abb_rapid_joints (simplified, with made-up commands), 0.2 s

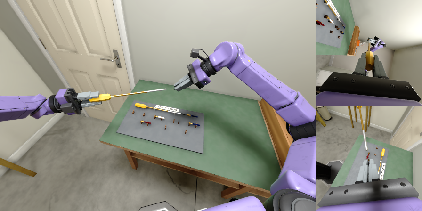R joints 78 64 121 102 92 87 -81, 527 -189 300, 19 70 -69, 97 -4 23, 6. L joints 136 25 4 93 97 -103 172, 532 142 296, 0 -100 0, 7 0 100, 22. Torso joints 775. Base. Head -12 47. Camera 128 -17 641, 67 -14 -73, -21 -98 0
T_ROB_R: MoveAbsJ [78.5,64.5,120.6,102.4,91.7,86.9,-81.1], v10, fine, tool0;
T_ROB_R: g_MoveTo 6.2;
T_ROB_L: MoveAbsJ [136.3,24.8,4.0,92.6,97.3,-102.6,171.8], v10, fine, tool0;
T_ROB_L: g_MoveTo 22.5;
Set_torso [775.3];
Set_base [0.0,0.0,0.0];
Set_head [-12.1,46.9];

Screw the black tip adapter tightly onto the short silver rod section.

T_ROB_R: MoveAbsJ [79.4,62.2,120.5,102.9,91.3,86.1,-80.6], v100, fine, tool0;
T_ROB_R: g_MoveTo 0.0;
T_ROB_L: MoveAbsJ [136.4,24.9,4.1,92.7,97.4,-102.6,171.7], v10, fine, tool0;
T_ROB_L: g_MoveTo 0.4;
Set_base [-0.1,0.0,0.0];
